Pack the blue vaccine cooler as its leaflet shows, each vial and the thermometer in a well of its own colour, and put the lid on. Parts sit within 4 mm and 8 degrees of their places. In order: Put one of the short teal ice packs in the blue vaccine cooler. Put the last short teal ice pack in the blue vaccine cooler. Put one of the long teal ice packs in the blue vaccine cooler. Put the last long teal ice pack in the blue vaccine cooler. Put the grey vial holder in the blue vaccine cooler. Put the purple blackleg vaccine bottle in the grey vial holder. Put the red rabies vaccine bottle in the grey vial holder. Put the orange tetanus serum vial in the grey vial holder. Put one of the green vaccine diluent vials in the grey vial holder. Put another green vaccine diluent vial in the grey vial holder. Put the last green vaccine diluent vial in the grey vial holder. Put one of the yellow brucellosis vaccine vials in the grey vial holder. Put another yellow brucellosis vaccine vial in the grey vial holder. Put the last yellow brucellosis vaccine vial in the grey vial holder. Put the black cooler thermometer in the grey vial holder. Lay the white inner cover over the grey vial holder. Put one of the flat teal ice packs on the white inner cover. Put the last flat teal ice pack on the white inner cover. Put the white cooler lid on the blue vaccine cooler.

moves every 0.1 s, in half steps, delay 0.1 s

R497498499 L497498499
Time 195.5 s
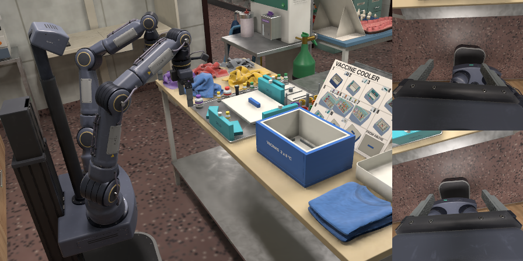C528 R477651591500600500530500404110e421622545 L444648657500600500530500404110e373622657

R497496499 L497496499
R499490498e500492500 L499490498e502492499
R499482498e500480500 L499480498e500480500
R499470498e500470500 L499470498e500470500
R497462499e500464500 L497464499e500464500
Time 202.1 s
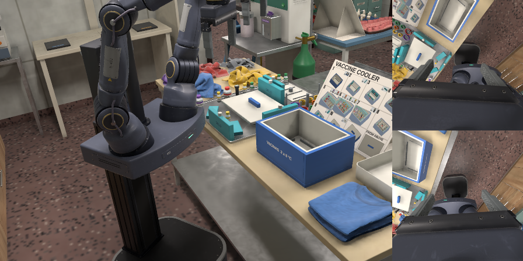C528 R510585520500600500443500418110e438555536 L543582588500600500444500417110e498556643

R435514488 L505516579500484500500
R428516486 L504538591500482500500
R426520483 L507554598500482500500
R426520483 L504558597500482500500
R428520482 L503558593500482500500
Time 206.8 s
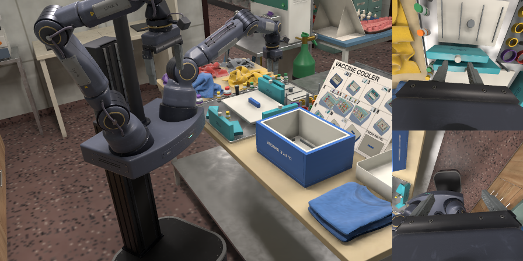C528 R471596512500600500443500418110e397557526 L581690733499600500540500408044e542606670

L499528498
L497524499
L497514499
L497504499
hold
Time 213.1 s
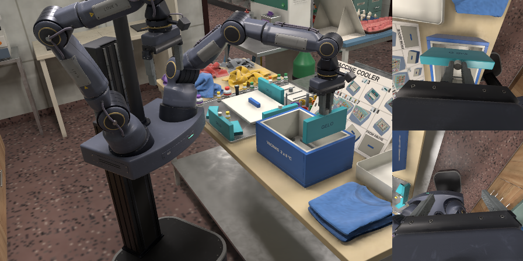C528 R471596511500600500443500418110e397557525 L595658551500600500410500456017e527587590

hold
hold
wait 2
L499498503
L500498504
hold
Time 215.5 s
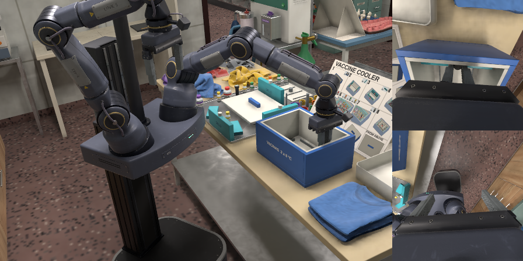C528 R471596511500600500443500418110e397557525 L596692551500600500411500455017e532600584

hold
L498500501499500498515
hold
hold
hold
L499496503
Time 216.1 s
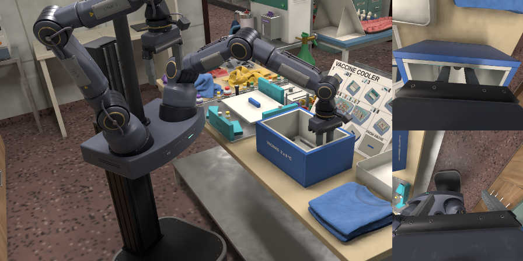C528 R471596511500600500443500418110e397557525 L596692550501600499411501455032e532600584

L499480503
L499460503
L497436503
L496420511
L489430544
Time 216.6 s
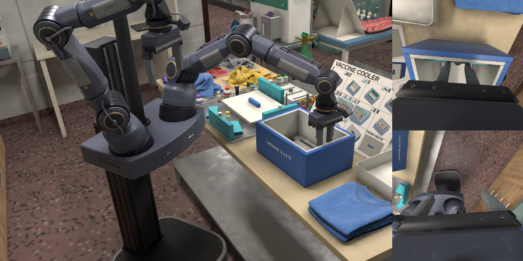C528 R471596511500600500443500418110e397557525 L596680551501600499411501455032e530594587

L482454583
L477480605501502502500
L474496613501504502503
L475504614e486454552
L474504613500502500507e485460550
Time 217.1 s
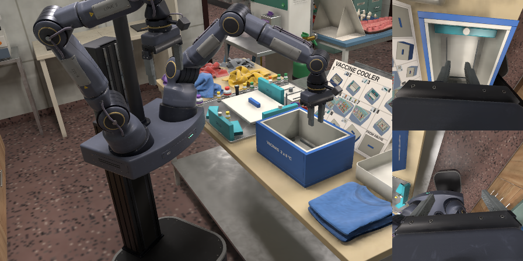C528 R471596511500600500443500418110e397557525 L590675577501600499410500457032e526578600

L474504613
L474504613501502502509
L475504614
L476504612
L475504614502502499500
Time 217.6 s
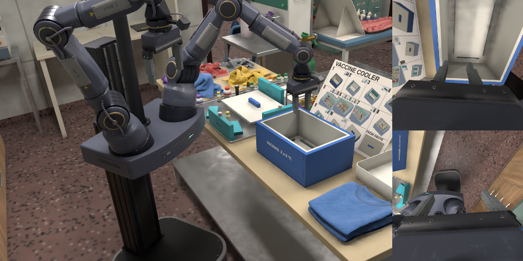C528 R471596511500600500443500418110e397557525 L584677606500600499409500458042e523570616

L473504611
L474504613500502500500
L473506611501502502500
L474508613
L476512607500502500500e499498542
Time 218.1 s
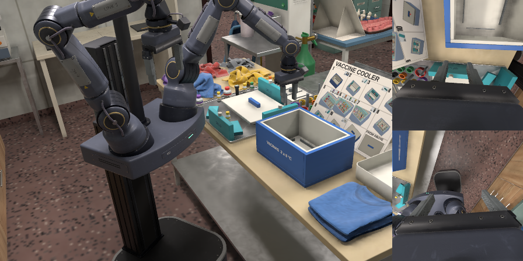C528 R471596511500600500443500418110e397557525 L578679635500600500408500460042e521566631

L481526583500502500500
L486538552
L493528523
L495510509
hold
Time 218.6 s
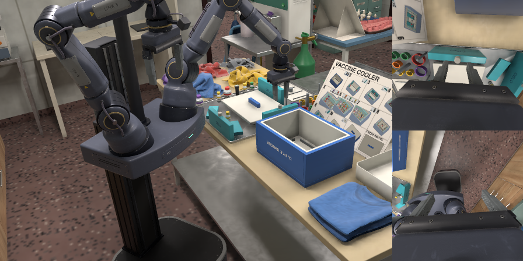C528 R472596511500600500443500418110e397557526 L575685648500600500408499461042e524568636

L498498501
L500502500
L501518497
L500536496
L498540496
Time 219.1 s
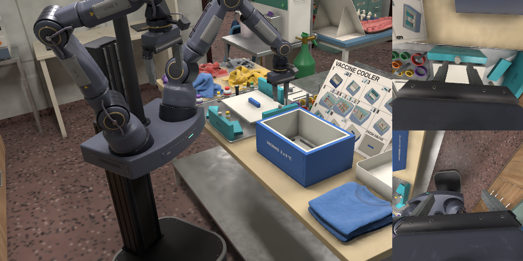C528 R471596511500600500443500418110e397557525 L576688647500600500408500461042e527570635

L497534499
L497528499
L498522501
L498514501
L498504501
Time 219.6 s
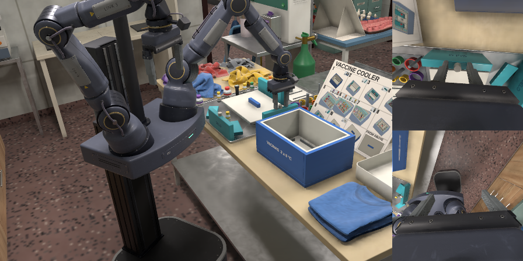C528 R471596511500600500443500418110e397557525 L576696647500600500408500461042e531574635

hold
L498498501500500500460
L498498501500500500460
L498498501500500500460
L497498499500500500460
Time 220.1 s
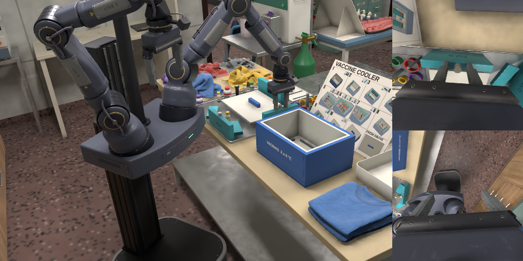C528 R471596511500600500443500418110e397557525 L576696647500600500408500461027e531574635

hold
hold
L498498501
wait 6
L497498499
hold
hold
L497476499
L498452496
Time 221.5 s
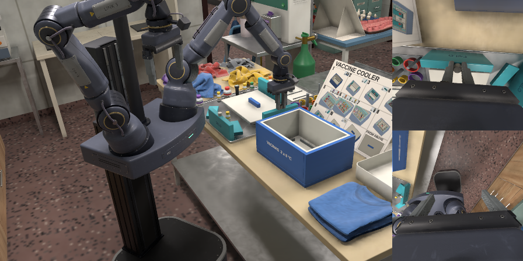C528 R472596512500600500443500418110e397557525 L576693647499600500408499461017e530574635

L499424492
L497408484
L496400467
L493410450500498500500e443462491
L491420436500496500500
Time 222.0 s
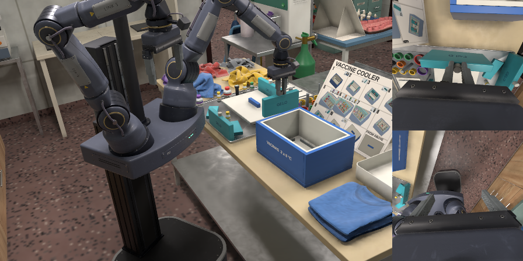C528 R471596512500600500443500418110e397557525 L575671639500600500408500460017e516563635

L490428425500496500500
L490438419
L489444413500498500500
L489452408500496500500
L489460404
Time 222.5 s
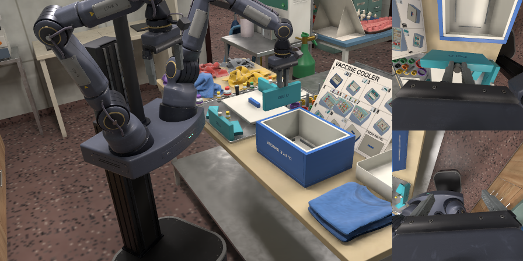C528 R471596511500600500443500418110e397557525 L573658619500600500410500457017e507558632

L488474405500496500500
L488490411
L491508441
L494522472497498499500
L497518493
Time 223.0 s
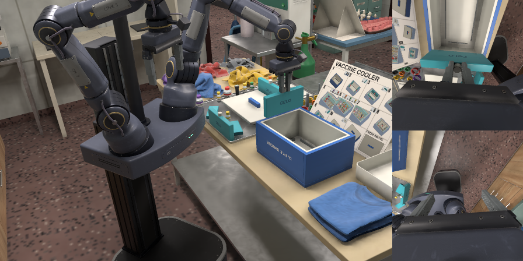C528 R471596511500600500443500418110e397557525 L570658600500600500411500455017e507559624

L498506501500500500500
hold
hold
L499512503
L500530504e511508482
